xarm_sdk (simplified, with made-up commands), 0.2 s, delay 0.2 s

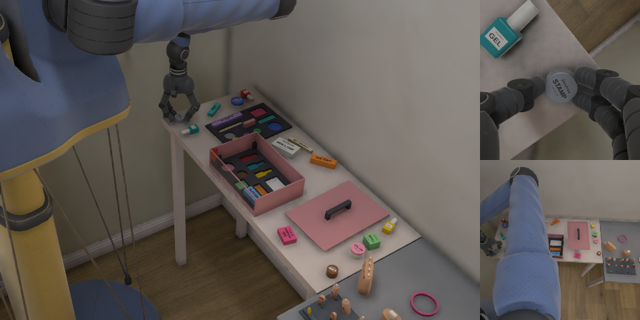R 553 178 26, 0 0 -100, -61 79 0, 29, tips 0 -27 177, 15 25 178, -15 25 178. Camera -453 -1245 1325, 51 56 -65, 76 -65 4
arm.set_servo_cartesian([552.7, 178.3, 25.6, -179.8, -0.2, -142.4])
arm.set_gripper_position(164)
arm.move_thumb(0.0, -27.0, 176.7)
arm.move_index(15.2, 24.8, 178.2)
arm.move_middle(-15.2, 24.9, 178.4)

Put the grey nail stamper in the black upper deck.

arm.set_servo_cartesian([558.8, 167.2, 68.6, -179.9, -0.2, -143.5])
arm.set_gripper_position(76)
arm.move_thumb(0.0, -19.0, 174.7)
arm.move_index(15.2, 19.8, 176.2)
arm.move_middle(-15.2, 18.1, 176.5)
